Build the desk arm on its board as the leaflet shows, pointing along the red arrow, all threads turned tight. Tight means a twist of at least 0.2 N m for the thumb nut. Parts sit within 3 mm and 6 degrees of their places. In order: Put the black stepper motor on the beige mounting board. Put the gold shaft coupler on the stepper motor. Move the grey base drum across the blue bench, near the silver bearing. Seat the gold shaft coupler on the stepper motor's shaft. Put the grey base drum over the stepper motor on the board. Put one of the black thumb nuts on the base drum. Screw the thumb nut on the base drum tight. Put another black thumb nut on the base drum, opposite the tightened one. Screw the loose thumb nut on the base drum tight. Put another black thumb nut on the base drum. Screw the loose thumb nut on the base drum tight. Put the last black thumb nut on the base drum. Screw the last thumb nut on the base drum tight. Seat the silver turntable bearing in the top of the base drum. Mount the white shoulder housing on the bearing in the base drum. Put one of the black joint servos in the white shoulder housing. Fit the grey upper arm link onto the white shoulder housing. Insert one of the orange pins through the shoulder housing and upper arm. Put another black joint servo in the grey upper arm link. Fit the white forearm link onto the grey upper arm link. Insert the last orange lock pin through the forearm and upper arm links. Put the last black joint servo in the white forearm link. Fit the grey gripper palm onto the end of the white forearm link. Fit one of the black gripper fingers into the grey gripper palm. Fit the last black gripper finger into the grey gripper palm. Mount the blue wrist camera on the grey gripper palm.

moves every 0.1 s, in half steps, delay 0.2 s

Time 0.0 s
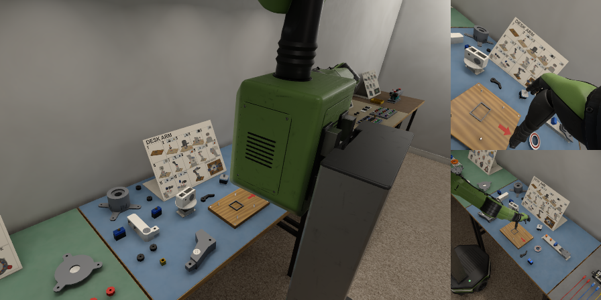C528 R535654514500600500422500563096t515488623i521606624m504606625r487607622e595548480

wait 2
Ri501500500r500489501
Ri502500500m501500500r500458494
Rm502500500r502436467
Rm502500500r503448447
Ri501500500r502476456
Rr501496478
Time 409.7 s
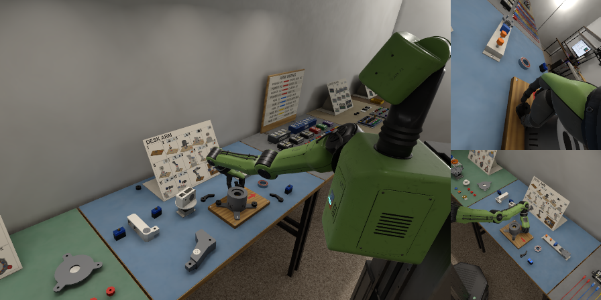C528 R519696520507598481592501539014t504527625i526566626m506545569r490542562e544627469

Rt510513498i493488496
Rt511508499i494491497
Rt511507499
Rt511508499i495491497
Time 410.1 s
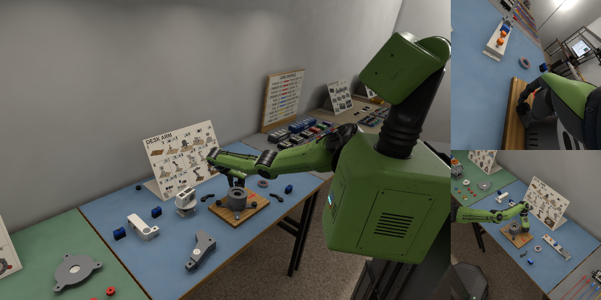C528 R519696520507598481592501539002t501535625i528559625m506545569r490542562e544627469

Rt512508498i495491497
Rt512509497i494491496
Rt513510497i494490496
Ri494490496
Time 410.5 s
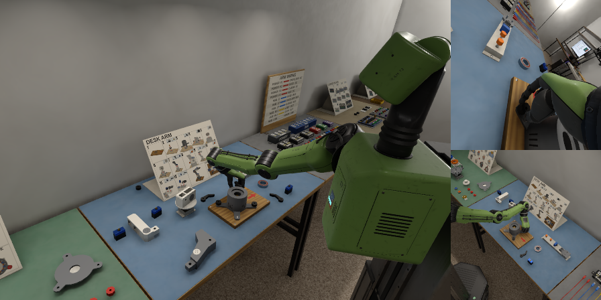C528 R519696520507598481592501539005t504533625i525561626m506545569r490542562e544627469

Rt512512496i495489496
hold
Rt505499500i497501500
Rt503496500i499503500
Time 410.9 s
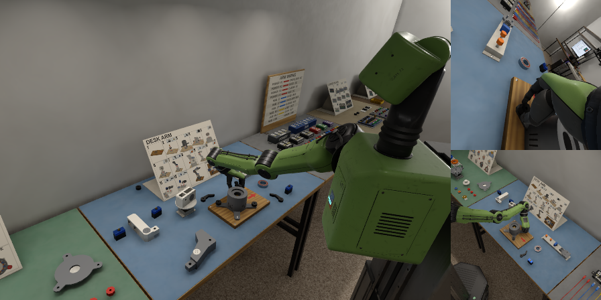C528 R519696520507598481592501539010t509530625i519564626m506545569r490542562e544627469

Rt501495500i499504500
Rt497497500i504502500
Rt490500500i509500500
Rt486505500i514495500
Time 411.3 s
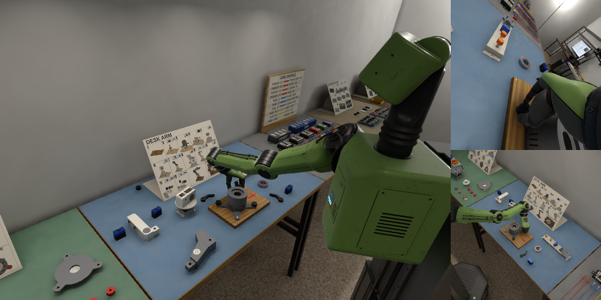C528 R519696520507598481592501539015t515527624i515567626m506545569r490542562e544627469

Rt486508500i512493500
Rt494509500i506492499
Rt503511499i498490498
Rt510513498i494488496
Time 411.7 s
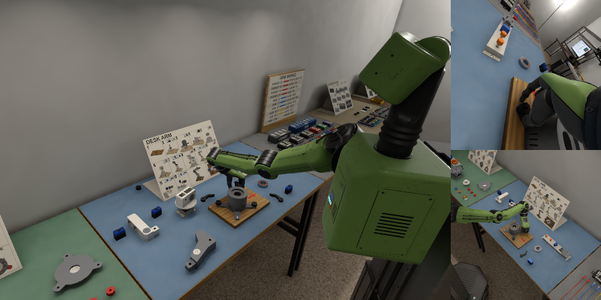C528 R519696520507598481592501539011t501529625i529564626m506545569r490542562e544627469

Rt512509499i494490497
Rt511508499
Ri495491497
Rt511508498i494491496
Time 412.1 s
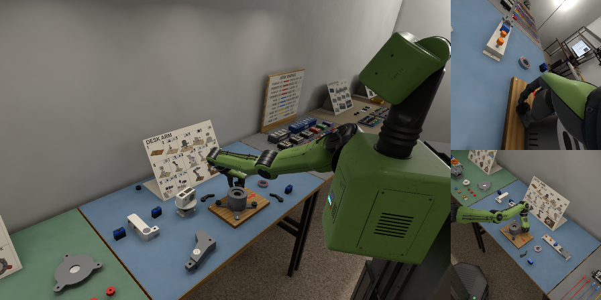C528 R519696520507598481592501539002t501535624i529559625m506545569r490542562e544627469

Rt511509497i493491496
Rt512509497i493491496
Rt513510497i494490496
Ri495489496
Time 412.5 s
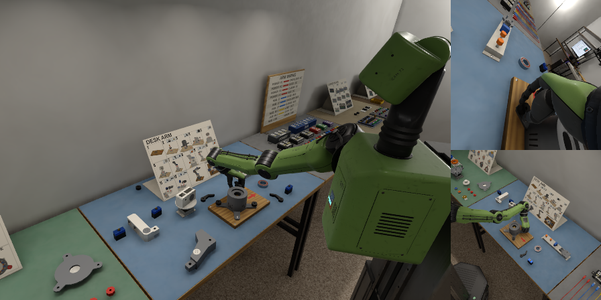C528 R519696520507598481592501539006t504532624i525561626m506545569r490542562e544627469

Rt511513496i496488496
Rt505500500i496500500
Rt504498500i498502500
Rt503495500i500504500
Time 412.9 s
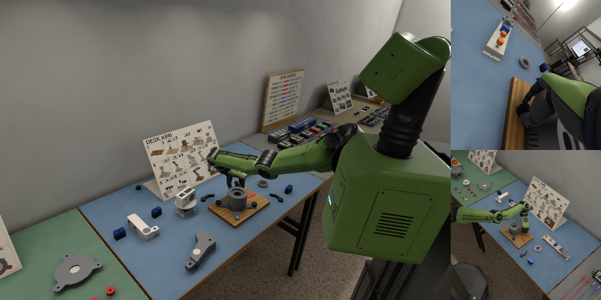C528 R519696520507598481592501539010t511530625i517564626m506545569r490542562e544627469

Rt499496500i502503500
Rt493499500i507501500
Rt487503500i512497500
Rt486507500i514493500
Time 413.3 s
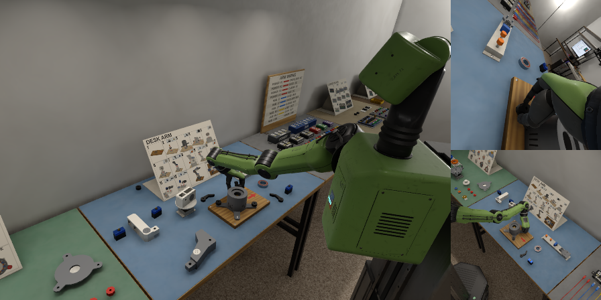C528 R519696520507598481592501539016t515526625i516568626m506545569r490542562e544627469

Rt491508499i509492499
Rt499510499i501491498
Rt507512499i495489497
Rt510513499i493488497
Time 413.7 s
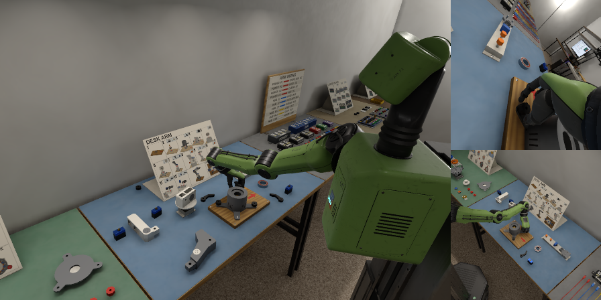C528 R519696520507598481592501539009t500530625i530563626m506545569r490542562e544627469

Rt511508500i495491498
Rt511508499i495491497
Rt511508498i495491496
Rt512508497i494491496
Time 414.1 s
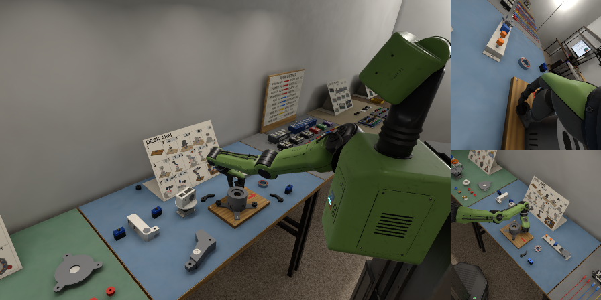C528 R519696520507598481592501539002t502535625i528559626m506545569r490542562e544627469

Rt512509497i493491496
Rt512510497i493491496
Rt512511497i494490496
Rt511512496i496488496
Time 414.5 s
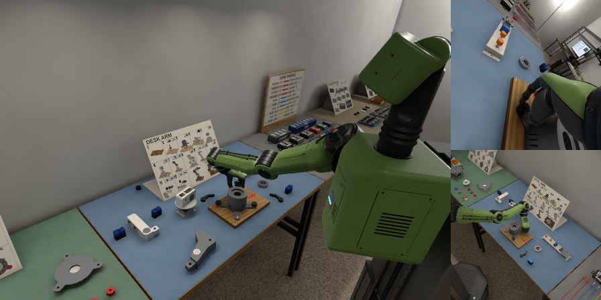C528 R519696520507598481592501539006t505532624i525561626m506545569r490542562e544627469

Rt510513496
Rt504499500i497501500
Rt503496500i499504500
Rt501495500
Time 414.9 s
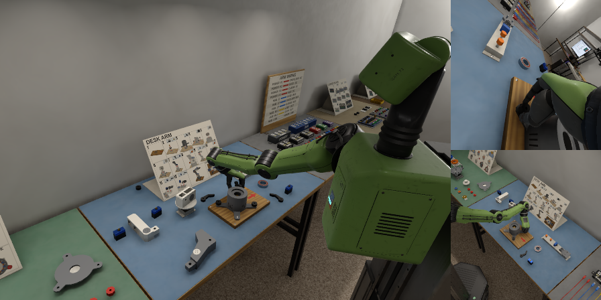C528 R519696520507598481592501539010t512530624i517565626m506545569r490542562e544627469

Rt496497500i505502500
Rt489501500i511499500
Rt485506500i514495500
Rt487508500i512493500
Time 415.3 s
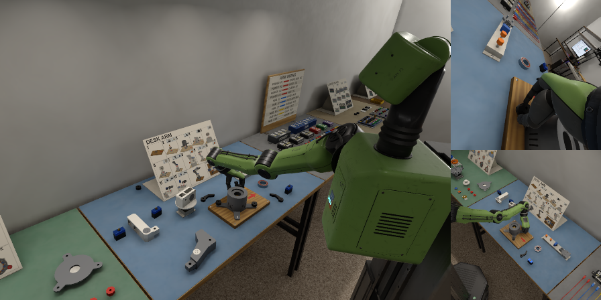C528 R519696520507598481592501539016t514525624i516568626m506545569r490542562e544627469

Rt495509500i504492499
Rt505511499i497489498
Rt510513498i493487496
Rt512508499i494490497
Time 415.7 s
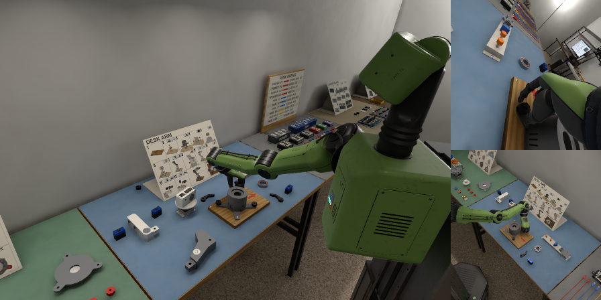C528 R519696520507598481592501539006t498532625i531562626m506545569r490542562e544627469

hold
Rt511508499i494491497
Rt511508498i494491496
Rt512509497i494491496
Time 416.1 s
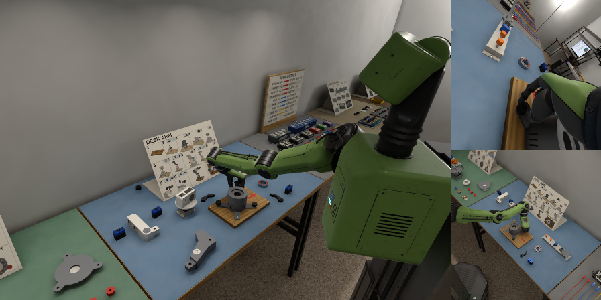C528 R519696520507598481592501539003t502534624i528559626m506545569r490542562e544627469

Rt513510497i494491496
Rt513511497i494490496
Ri494489496
Rt510513496
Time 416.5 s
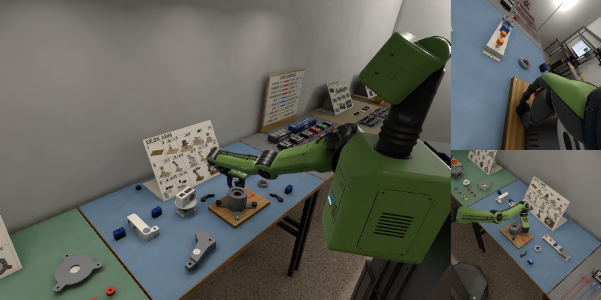C528 R520696520507598481592501539008t506531624i523562626m506545569r490542562e544627469

Rt505499500i497500500
Rt504497500i499503500
Rt502495500i499504500
Rt498497499i503503499
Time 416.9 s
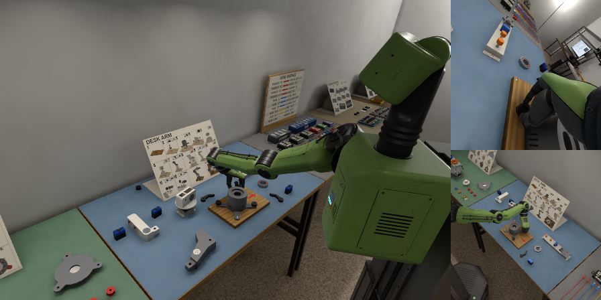C528 R519696520507598481592501539011t513529625i516565626m506545569r490542562e544627469

Rt491499500i508500500
Rt486504500i513496500
Rt486507500i513493500
Rt492509500i507492500
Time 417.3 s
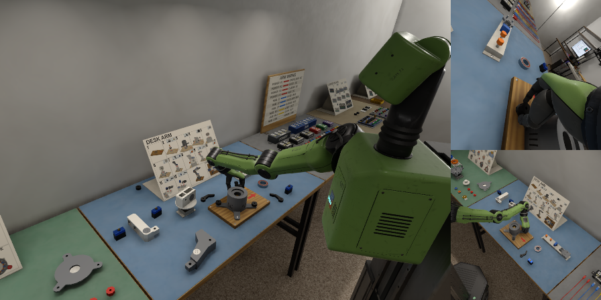C528 R519696520507598481592501539016t512525624i519569625m506545569r490542562e544627469

Rt502510499i500491498
Rt508513499i494488497
Rt510512498i493488496
Rt511508499i495491497
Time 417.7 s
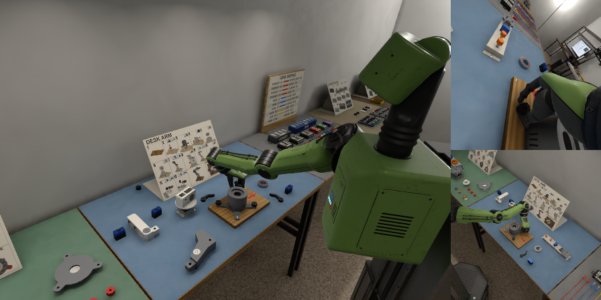C528 R519696520507598481592501539004t499534625i530560626m506545569r490542562e544627469

Rt511507499i495491497
Rt512507499i495492497
Rt512508498i494491497
Rt512509497i493491496
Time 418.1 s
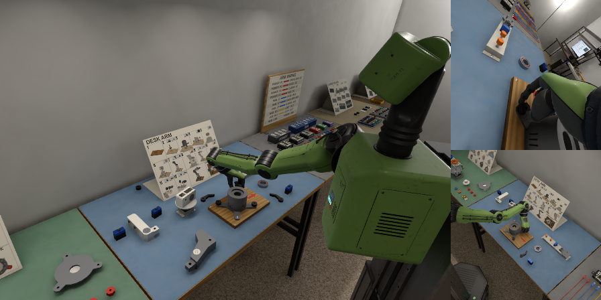C528 R519696520507598481592501539003t502535624i527559625m506545569r490542562e544627469

Rt513510497i494490496
Rt512512496i494489496
Rt511513496
hold
